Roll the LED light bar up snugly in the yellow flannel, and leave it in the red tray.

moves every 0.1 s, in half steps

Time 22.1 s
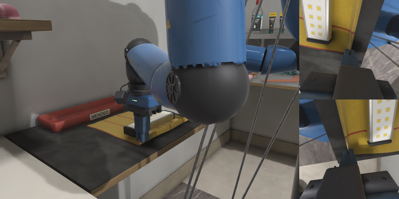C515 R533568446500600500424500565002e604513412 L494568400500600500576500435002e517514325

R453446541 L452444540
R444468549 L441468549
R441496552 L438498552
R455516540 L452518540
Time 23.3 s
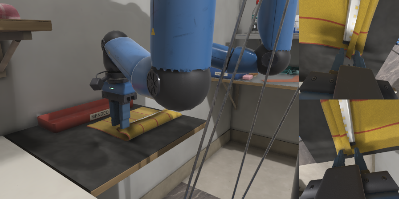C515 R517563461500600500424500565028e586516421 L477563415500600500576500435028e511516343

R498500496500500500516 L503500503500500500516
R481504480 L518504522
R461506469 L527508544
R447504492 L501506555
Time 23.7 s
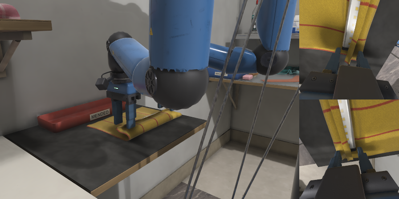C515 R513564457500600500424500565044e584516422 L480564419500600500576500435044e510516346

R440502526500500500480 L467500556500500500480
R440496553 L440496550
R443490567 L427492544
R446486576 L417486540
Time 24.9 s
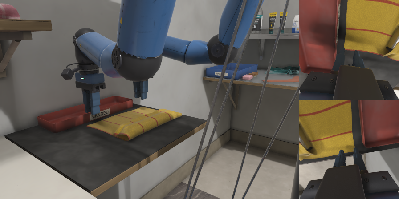C515 R490560483500600500424500565024e556510440 L451560438500600500576500435024e493509371

hold
R501524501 L500522500
R504546504 L501544499
R507548504 L503548497
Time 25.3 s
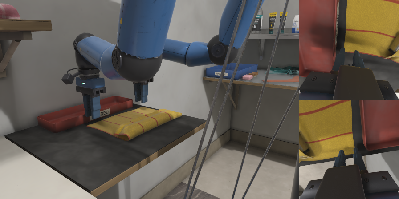C515 R490566484501600500424501565024e557511440 L451566438500600499576500435024e493510371

R506540505 L503538500
R503528503 L501526501
R501514501 L500516500
R500506500
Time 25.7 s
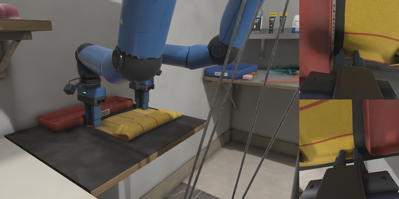C515 R491572484500600500424500565024e557511440 L451572439500600500576500435024e494510371

R500504500500500500490 L501504499500500500490
R500506500500500500490 L500506500500500500490
R500508500500500500490 L500506500500500500490
R501508499500500500491
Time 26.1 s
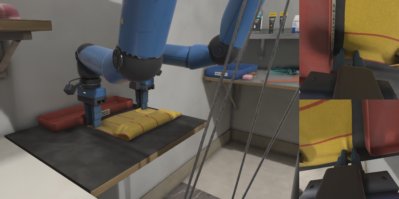C515 R491572485500600500424500565015e557511440 L451572438500600500576500435023e494510371

R501508499499500499493
R501508499499500499493 L499506499500500500493
L499506499499500499493
R503508500500500500495 L500506500499500499495
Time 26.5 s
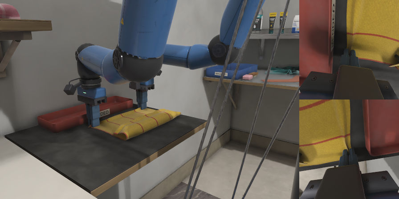C515 R491572484500600500424500565006e557511440 L451572438500600500576500434005e494510371

hold
hold
R508476494503500503500 L507476493504500504500
R517444488505500507500 L514444485506500508500
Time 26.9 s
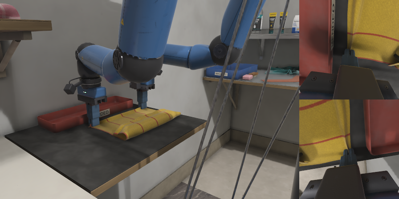C515 R491571484500600501424499565002e559512439 L452571438500600500576500435002e495511369

R525422482507500510500 L522422479509500511500
R534416472509500511500 L531416472509500511500
R542422463512500511500 L541422462509500511500
R551432457512500511500 L549434456509500511500
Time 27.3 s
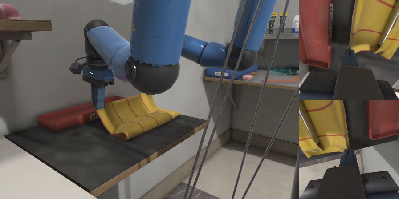C515 R497555479491599507425489565002e569515432 L457555433491599507575511435002e502514359

R559448451509500511500 L556450451510500512500
R566462447509500511500 L563462447510500512500
R570478442510500512500 L568478441510500512500
R571496438512500514500 L570494439510500512500
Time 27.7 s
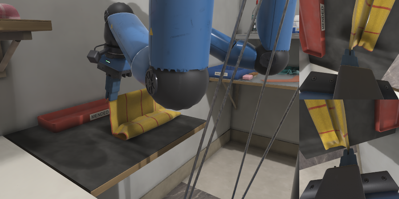C515 R512544466481597516427475563002e588516420 L472544420481597517573525437002e512516341

R568516441513502515500 L566516441512500514500
R563534447513500515500 L562534445513500515500
R555554455513500515500 L553552454513500515500
R544566464513500515500 L542566463513500515500
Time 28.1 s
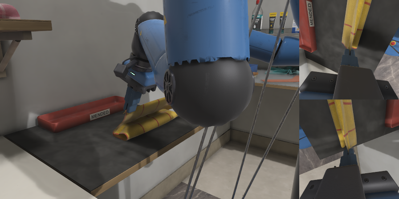C515 R526551454471592526431461560002e616509409 L486551408470592526570539440002e516512316

R529570475512500514500 L529570475512500514500
R516566485510500512500 L516566485510500512500
R507558495510500512500 L507556493510500512500
R501548499509500511500 L501546499509502511500
